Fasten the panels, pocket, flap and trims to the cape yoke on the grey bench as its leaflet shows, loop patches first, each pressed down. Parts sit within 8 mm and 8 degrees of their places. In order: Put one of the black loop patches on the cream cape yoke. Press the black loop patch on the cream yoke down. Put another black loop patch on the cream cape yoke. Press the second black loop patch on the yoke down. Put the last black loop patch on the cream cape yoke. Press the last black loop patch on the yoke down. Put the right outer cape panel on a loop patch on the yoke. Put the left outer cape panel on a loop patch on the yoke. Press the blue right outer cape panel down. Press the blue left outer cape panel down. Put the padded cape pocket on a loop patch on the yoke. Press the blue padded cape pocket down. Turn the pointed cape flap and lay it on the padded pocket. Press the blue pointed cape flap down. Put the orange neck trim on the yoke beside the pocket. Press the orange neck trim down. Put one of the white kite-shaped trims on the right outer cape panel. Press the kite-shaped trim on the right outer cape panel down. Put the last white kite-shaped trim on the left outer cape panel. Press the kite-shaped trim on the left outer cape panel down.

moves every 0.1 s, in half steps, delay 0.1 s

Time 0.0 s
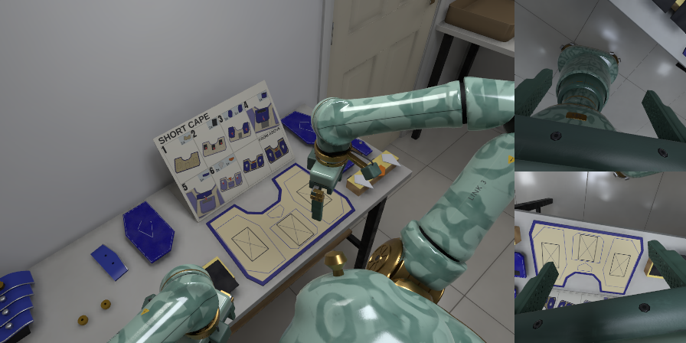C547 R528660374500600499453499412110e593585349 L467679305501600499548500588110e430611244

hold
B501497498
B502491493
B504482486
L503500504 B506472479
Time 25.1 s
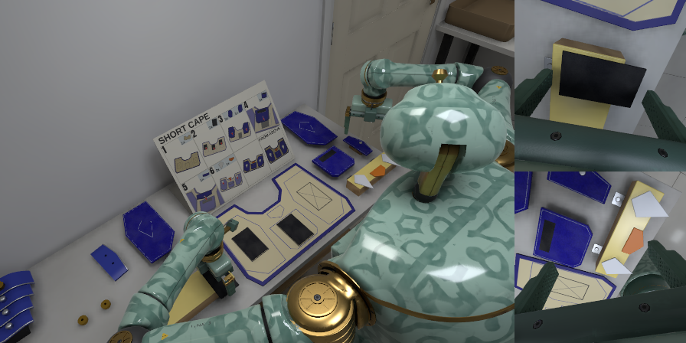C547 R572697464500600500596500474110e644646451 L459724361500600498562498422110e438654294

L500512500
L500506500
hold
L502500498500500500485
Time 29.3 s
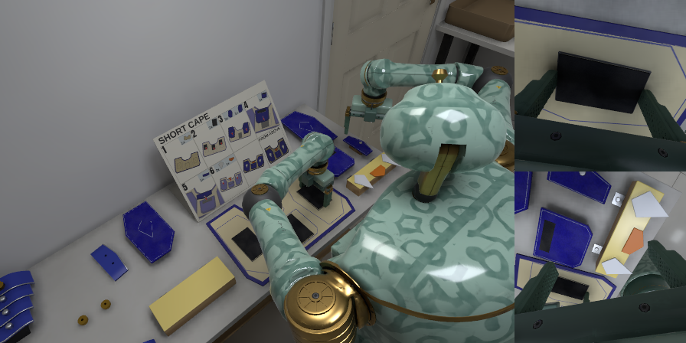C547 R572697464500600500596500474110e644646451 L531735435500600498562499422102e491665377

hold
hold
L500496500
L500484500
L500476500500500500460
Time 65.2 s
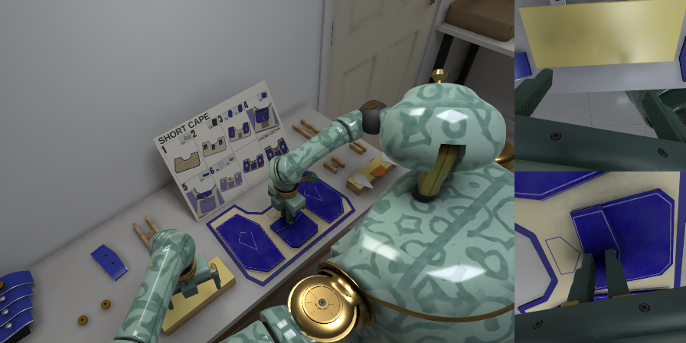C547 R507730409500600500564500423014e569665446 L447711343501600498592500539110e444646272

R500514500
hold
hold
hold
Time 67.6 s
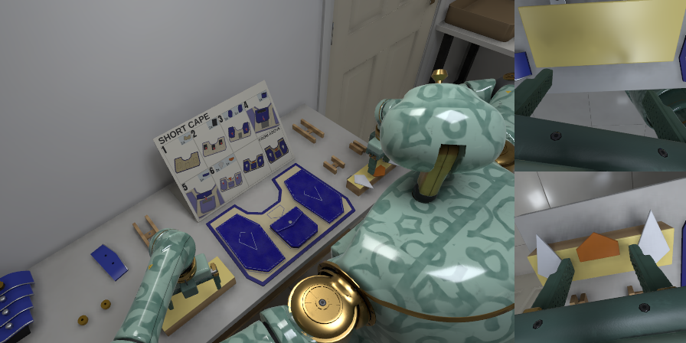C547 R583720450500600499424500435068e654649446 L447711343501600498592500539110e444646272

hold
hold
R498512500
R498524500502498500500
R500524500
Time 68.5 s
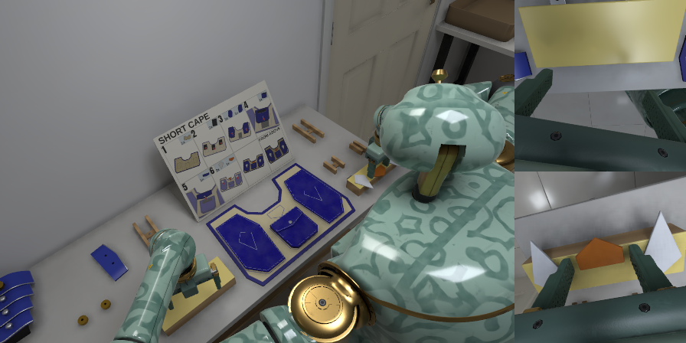C547 R583726450501600500424500436068e653650446 L447711343501600498592500539110e444646272

R500500500500500500484
hold
hold
hold
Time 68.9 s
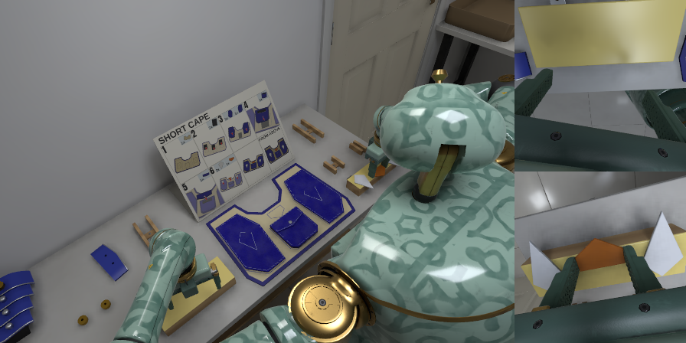C547 R583726450501600500424501436055e653650446 L447711343501600498592500539110e444646272

R498496498
R487484496500500502495
R470470488
R436470475
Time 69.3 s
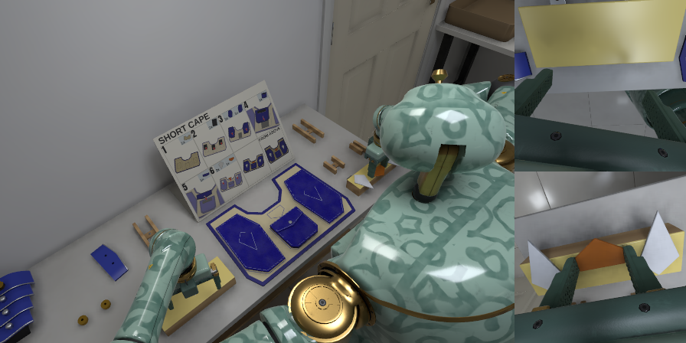C547 R581724449500600500424500436055e651650448 L448711343501600498592500539110e444646272

R404478465
R389488461
R389496461
R389498459
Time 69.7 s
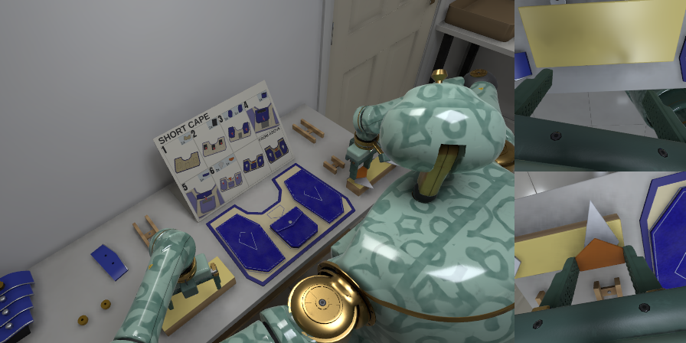C547 R561720442501600500424501436055e627651457 L447711343501600498592500539110e444646272

R389498457
R389500459
R387500460
R389498459
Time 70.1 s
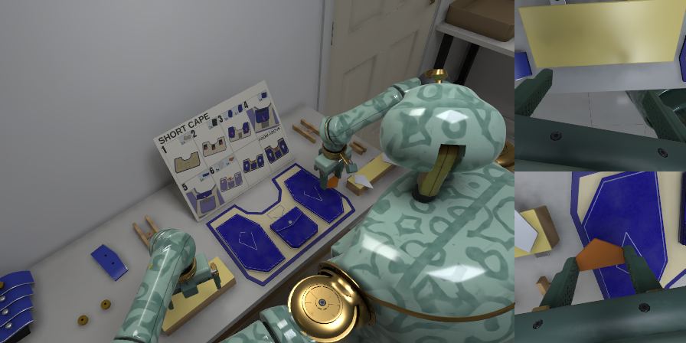C547 R540720434501600500424501436055e606651459 L447711343501600498592500539110e444646273

R391500461
R391506461
R394516463498500502500
R411526468
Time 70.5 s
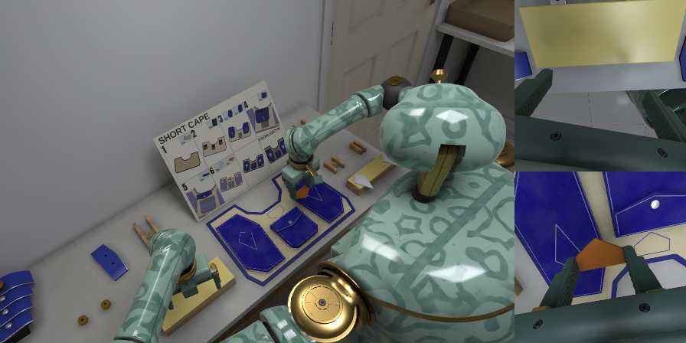C547 R516720426501600501424501436055e581652454 L447711343501600498592500539110e444646273

R434534477
R458532486
R477524493
R492514497
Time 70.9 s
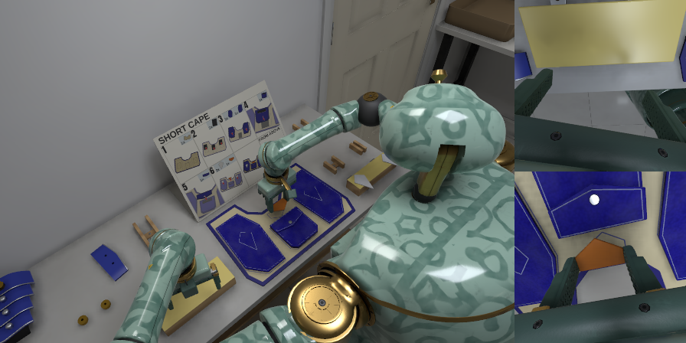C547 R499727420500600500424500436055e566658445 L447711343501600498592500539110e444646272

hold
hold
hold
hold
R500512502
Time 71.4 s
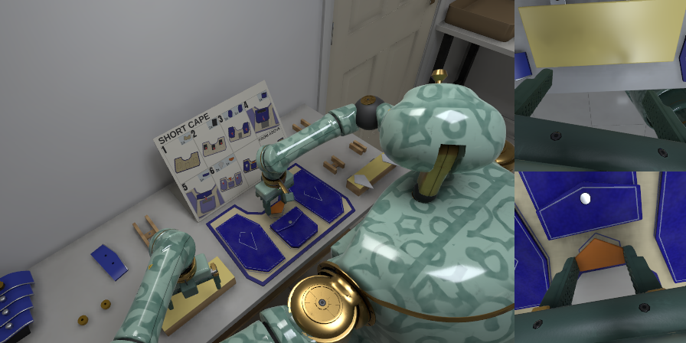C547 R499728420500600500424500436055e566658445 L447711343501600498592500539110e444646272

R498524502
R498526502
R500520502
R500512500
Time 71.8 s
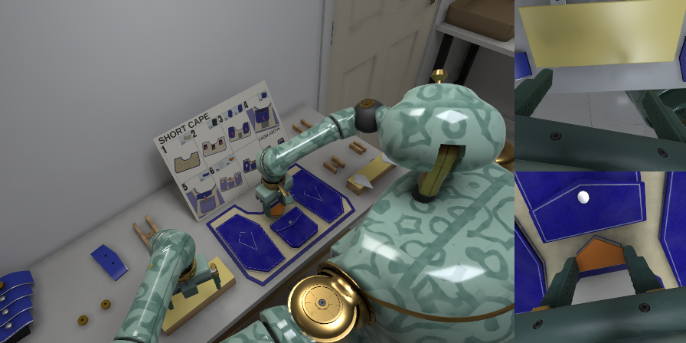C547 R498732420500600500424500436055e565661444 L447711343501600498592500539110e444646272

R500506500
R500504500
R502502500500500500525
hold
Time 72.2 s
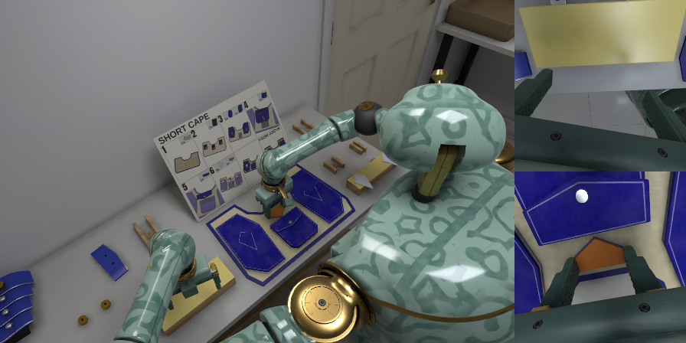C547 R498735420500600500424500435055e565662444 L447711343501600498592500539110e444646272

hold
R500498500
R500496500
R500484500
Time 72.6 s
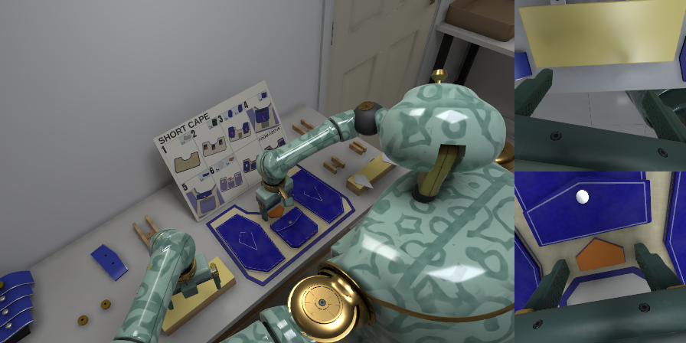C547 R498735420500600500424500435080e565662444 L447711343501600498592500539110e444646272

R500472498500500500460
R502482498500500500460
R504498497502500500460
R504510497500500500469
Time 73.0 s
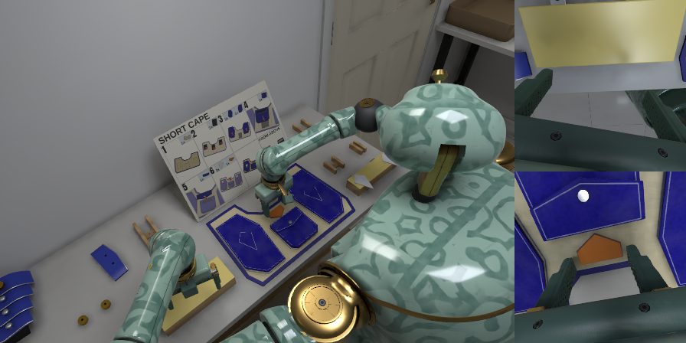C547 R498731420500600500424500435047e565660444 L447711343501600498592500539110e444646272

R502516498
R502518500500500500500
R502518500
R502512500
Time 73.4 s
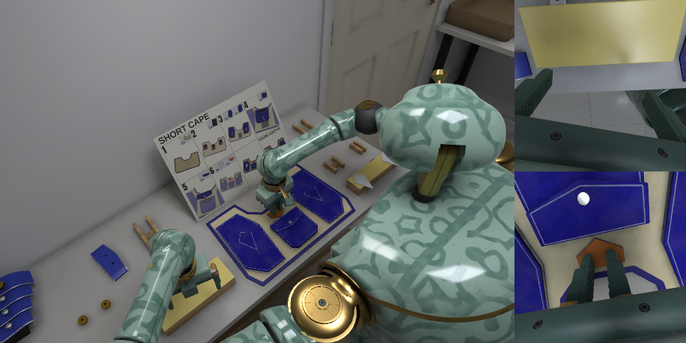C547 R499734420500600500424500436016e565662444 L447711343501600498592500539110e444646272

R502514500
hold
hold
R504490501500498500500
R513464504500496500540
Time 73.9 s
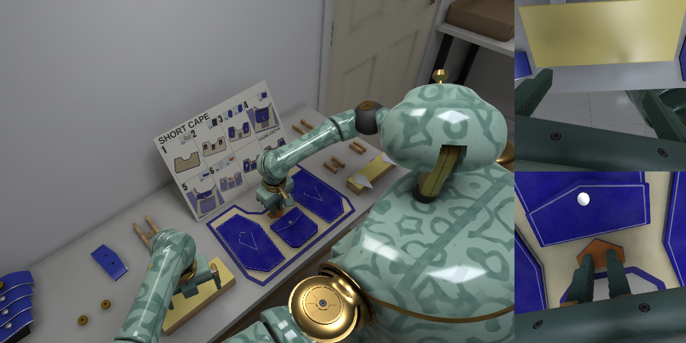C547 R499734420500600500424500435016e565662444 L448711343501600498592500539110e444646272

R541434516500492500540
R571426530500490500537
R597448543500488500500
R610476551500488498500
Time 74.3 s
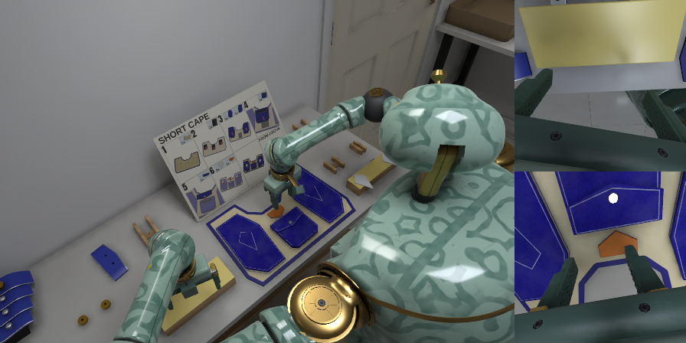C547 R507723423500600501427500431058e574654450 L447711343501600498592500539110e444646272

R617494554500488498500
R619498552500488498500
R619500552500490498500
R619500554500490498500
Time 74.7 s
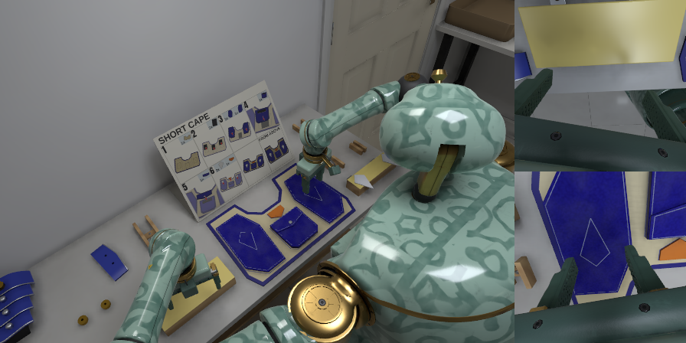C547 R531720435499600500434500425058e599652459 L447711343501600498592500539110e444646272

R619500554500488498500
R621500553500488498500
R621500551500488498500
R619500552500488498500
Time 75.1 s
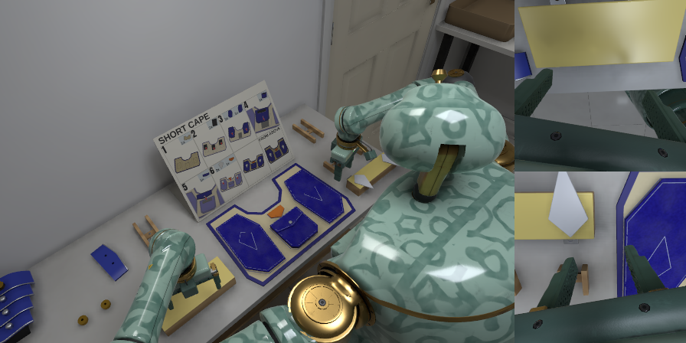C547 R557720446499600500440500420058e628651457 L447711343501600498592500539110e444646272

R619500554500488498500
R617500552500488498500
R603500544502488498500
R584498536502490500500
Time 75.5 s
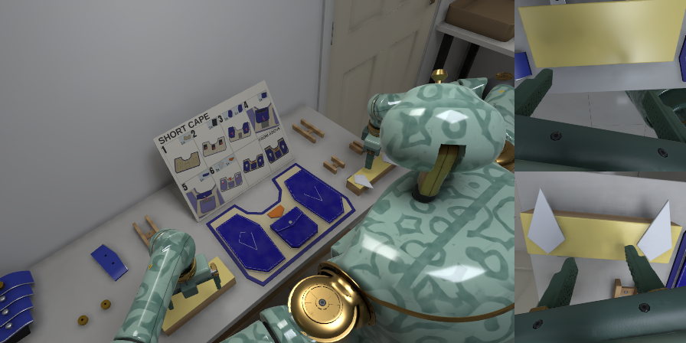C547 R585720459500600500449499414058e656649444 L447711343501600498592500539110e444646272

R558500526500492500500
R537500515500494498500
R517500508
hold
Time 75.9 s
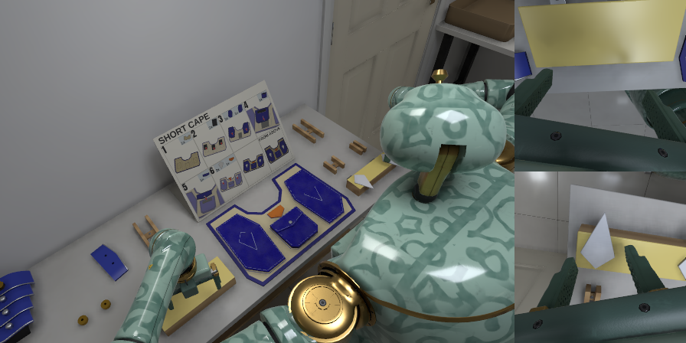C547 R595720463500600500454500411058e662648439 L447711343501600498592500539110e444646272

R500498500
hold
R500502500500498500500
R500512500
R500522498
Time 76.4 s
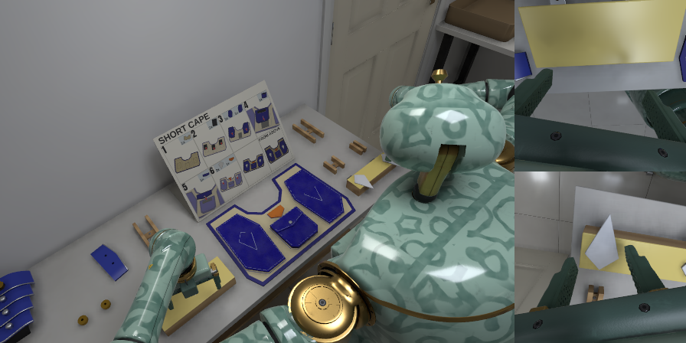C547 R596720464500600500454500411058e662648439 L447711343501600498592500539110e444646272

R500524498
R502520500
R502512500
R500508500
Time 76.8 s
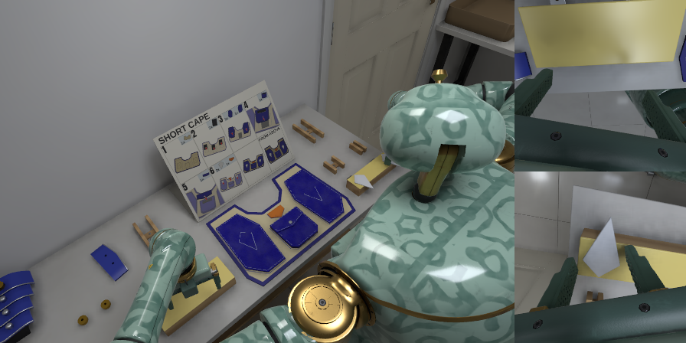C547 R596725464500600500455500411058e661649440 L447711343501600498592500539110e444646272

hold
R500500500500500500481
hold
hold
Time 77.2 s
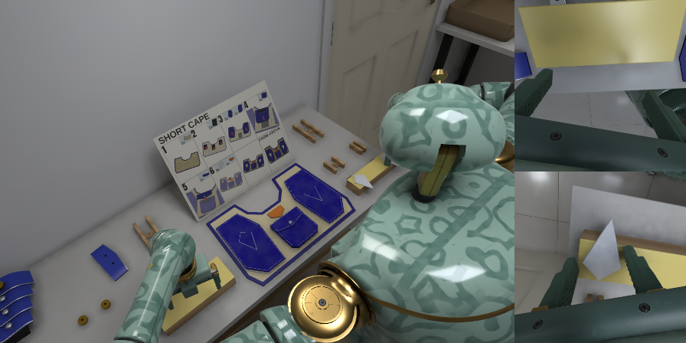C547 R596726464500600499454500411043e661649440 L447711343501600498592500539110e444646272

hold
R498496498502500500495
R487482492
R465468485
R427470472498500500500
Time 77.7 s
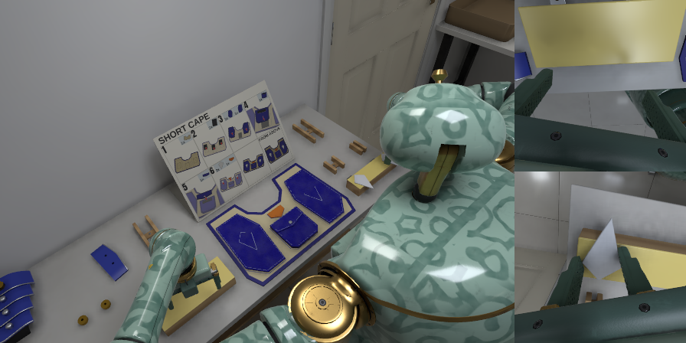C547 R594724463500600500454501411043e661649440 L447711343501600498592500539110e444646272

R395480461e425508553
R378490455e402504561
R378496453
R378500453500498502500
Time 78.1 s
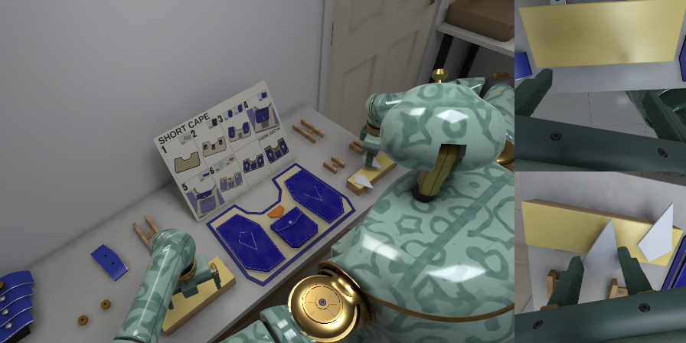C547 R571720454501600500454500411043e639650453 L447711343501600498592500539110e444646273

R378500453
R378502453
R382506454
R399518460
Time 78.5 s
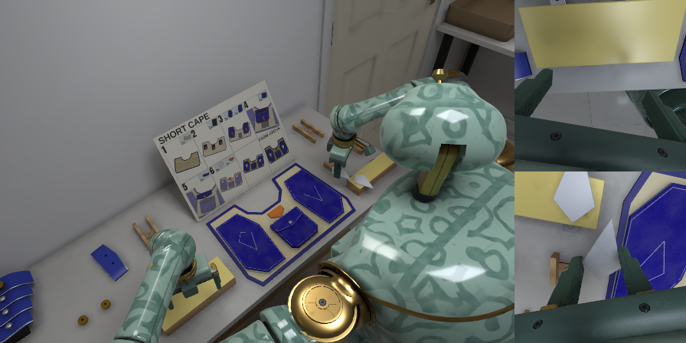C547 R545720444501600500455501411043e611652459 L447711343501600498592500539110e444646273

R421526469
R449526481
R470522488
R487512496
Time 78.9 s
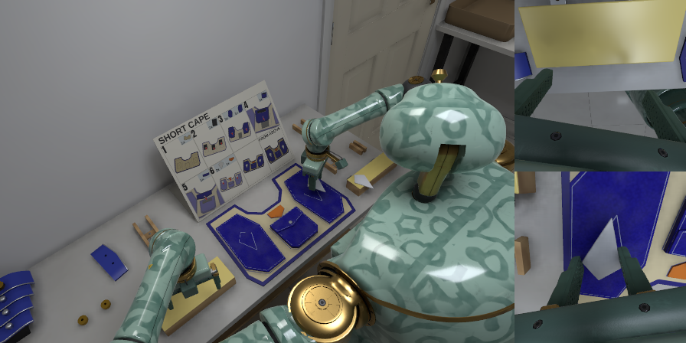C547 R530725438501600500455501411043e599655458 L447711343501600498592500539110e444646273

hold
R500500500
hold
R502502500
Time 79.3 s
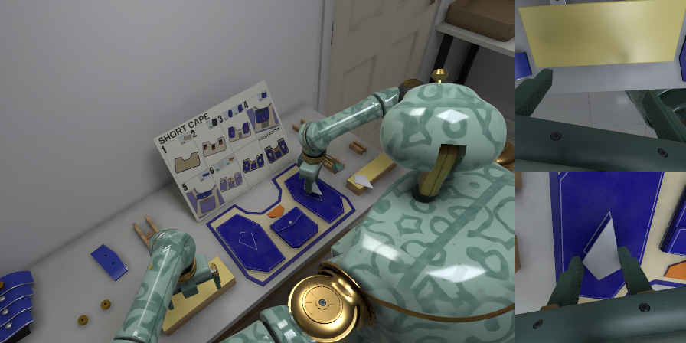C547 R528726438500600500455500411043e597656458 L447711343501600498592500539110e444646272

R502512500
R502524500
R502526498
R502520498
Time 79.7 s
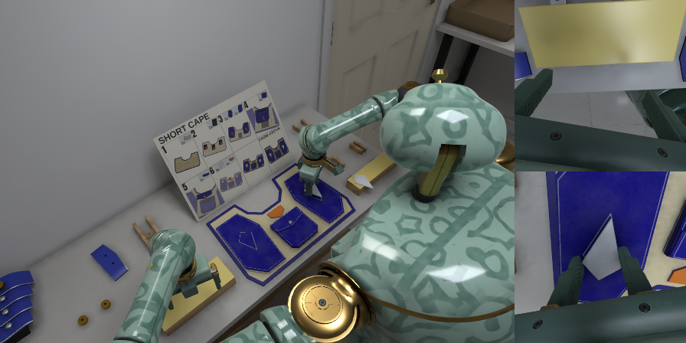C547 R529730438500600500455500411043e597659457 L447711343501600498592500539110e444646272

R500512500
R500506500
R500504500
R500502500500500500525
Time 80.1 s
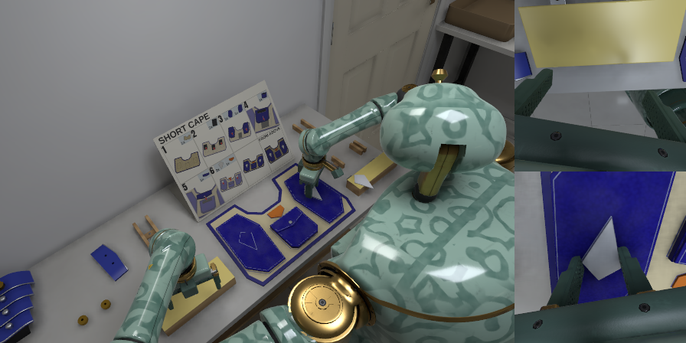C547 R529732438500600500455500411043e597660457 L447711343501600498592500539110e444646272

hold
hold
hold
R502496498
R502484498
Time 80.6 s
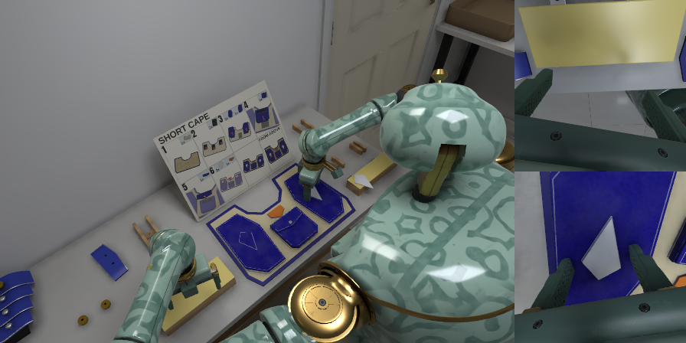C547 R528733438500600500455500411068e597660457 L447711343501600498592500539110e444646272

R500472500500500500460
R498482498500500500460
R497498494500500500460
R497510496500500500479
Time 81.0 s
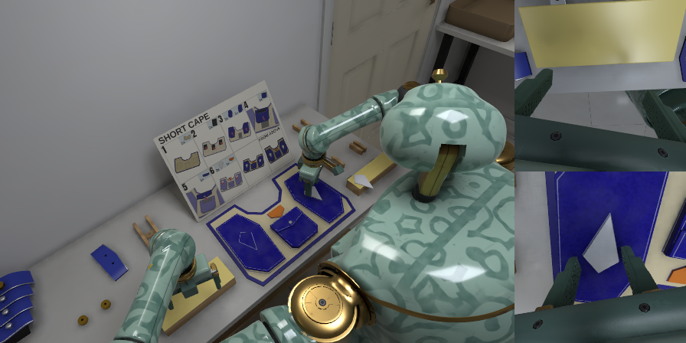C547 R528729437500600500455500411035e597658457 L447711343501600498592500539110e444646272

R500516498
R502520498
R502518500
R500514500
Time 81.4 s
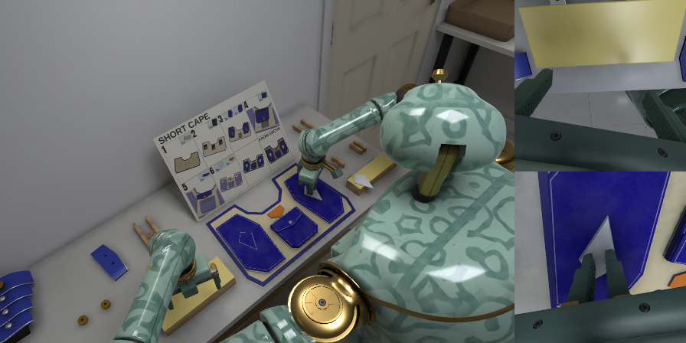C547 R528732437500600500455500411014e596660457 L447711343501600498592500539110e444646272

hold
hold
R504494501
R512474500500500500540
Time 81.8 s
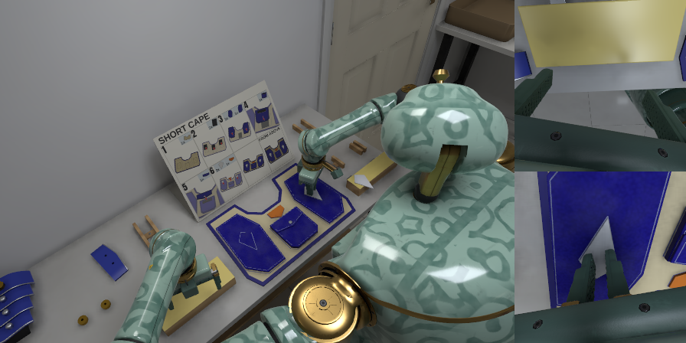C547 R528732437500600500455500411014e596660457 L448711343501600498592500539110e444646273

R535448503500500500540
R561436505500500500523
R584454510
R597476512
